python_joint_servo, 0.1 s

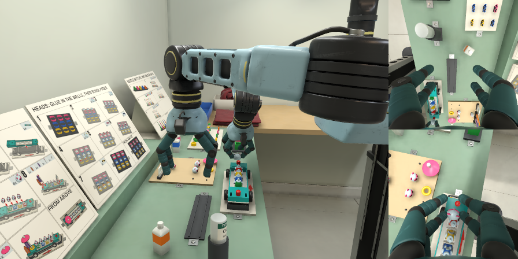R joints 78 24 -95 118 -110 114 80, 355 -117 102, 12 -46 -88, -97 -24 0, 18, tips 19 -17 131, 19 17 131, -19 19 131, -19 -19 131. L joints 103 61 -98 109 -83 91 48, 453 259 202, 0 0 -100, 100 2 0, 69, tips 19 43 131, 19 -43 131, -19 -43 131, -19 43 131. Torso joints 672. Base. Camera 345 814 450, 16 -95 -28, -99 -16 -1
right.servo_j([1.355, 0.419, -1.656, 2.060, -1.912, 1.997, 1.399])
right.gripper.move(0.018)
right.move_thumb(0.019, -0.017, 0.131)
right.move_index(0.019, 0.017, 0.131)
right.move_middle(-0.019, 0.019, 0.131)
right.move_ring(-0.019, -0.019, 0.131)
left.servo_j([1.805, 1.068, -1.714, 1.901, -1.445, 1.590, 0.844])
left.gripper.move(0.069)
left.move_thumb(0.019, 0.043, 0.131)
left.move_index(0.019, -0.043, 0.131)
left.move_middle(-0.019, -0.043, 0.131)
left.move_ring(-0.019, 0.043, 0.131)
torso.move(0.672)
base.move(0.000, 0.000, 0.000)

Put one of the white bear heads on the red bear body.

right.servo_j([1.368, 0.379, -1.667, 2.038, -1.887, 1.993, 1.428])
right.move_middle(-0.019, 0.005, 0.126)
right.move_ring(-0.019, -0.005, 0.126)
left.gripper.move(0.070)
left.move_index(0.019, -0.042, 0.131)
